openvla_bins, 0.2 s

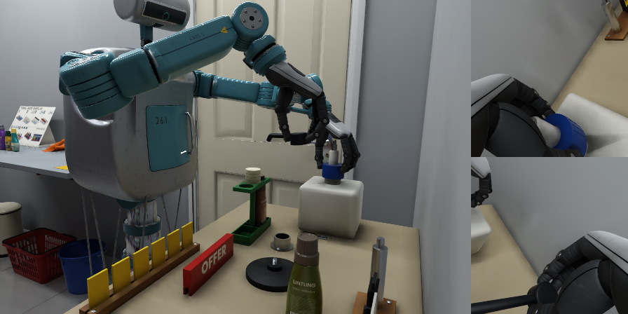R 123 -42 632, -1 98 17, 99 4 -13, 23, tips 15 25 124, 22 62 125, 4 63 125. L 251 22 842, -1 98 18, -67 -14 73, 47, tips 25 -16 124, 20 -78 126, 3 -77 125. Base. Camera 333, 1 -98 -17

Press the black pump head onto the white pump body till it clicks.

128 128 128 128 128 128 22 128 128 128 128 128 128 128 128 128 128 127 128 128 128 128 135 128 131 128 128 126 128 128 126 128 128 128 128
